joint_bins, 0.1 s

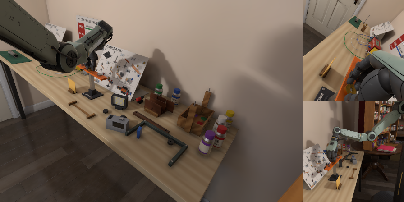R joints -69 43 62 31 -86 -56, 224 685 990, 0 0 -100, -61 79 0, 18, tips 19 36 148, 32 74 150, 8 72 149, -13 51 68. Torso joints 719. Base. Camera 405 -323 1354, 18 85 -50, 98 -15 11

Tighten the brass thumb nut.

125 120 142 114 135 158 7 128 128 128 128 128 128 128 128 128 128 128 128 128 128 128 128
